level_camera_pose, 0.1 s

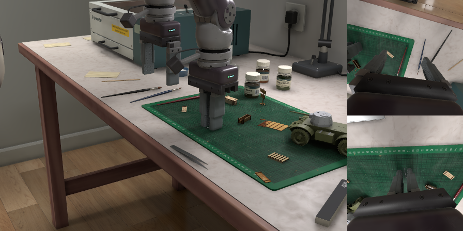R 79 359 875, 0 100 -1, -64 1 77, 15. L -30 294 1005, 0 100 0, -55 0 83, 94. Camera 374, 0 37 93, 100 0 0
R520590469500600499436501577015 L492574501500600500445500583094

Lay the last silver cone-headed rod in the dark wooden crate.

R520590469500600499436501577012
